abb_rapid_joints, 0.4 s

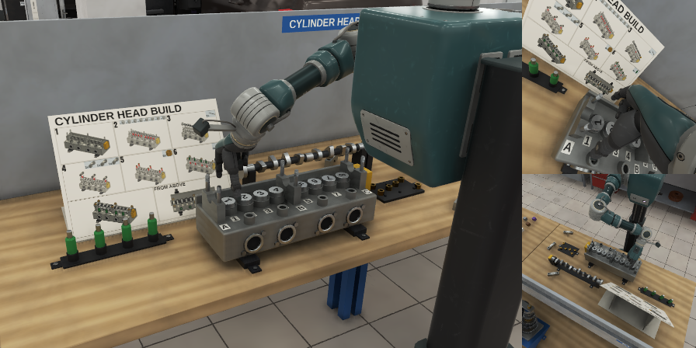R joints 83 -1 -108 102 -136 89 -63, 440 166 161, 0 1 -100, 100 -9 0, 72, tips 15 -12 123, 15 105 123, 6 43 75, -10 40 66, -22 40 59. Torso joints 846. Base. Camera -462 587 640, 79 -44 -42, -48 -88 3
MoveAbsJ [83.1,-1.0,-108.5,102.2,-135.6,88.8,-63.4], vmax, fine, tool0;
g_MoveTo 71.7;
Set_thumb [14.8,-12.4,122.9];
Set_index [15.3,105.2,123.4];
Set_middle [6.0,43.3,75.0];
Set_ring [-9.6,40.1,66.0];
Set_little [-21.7,39.6,59.2];
Set_torso [846.3];
Set_base [0.0,0.0,0.0];

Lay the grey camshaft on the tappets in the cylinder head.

MoveAbsJ [85.2,2.5,-107.2,104.5,-133.9,89.1,-64.1], vmax, fine, tool0;
g_MoveTo 71.9;
Set_thumb [14.6,-12.2,122.9];
Set_index [15.2,105.3,123.3];
Set_middle [6.0,43.4,75.0];
Set_ring [-9.7,40.0,66.1];
Set_little [-21.6,39.6,59.3];
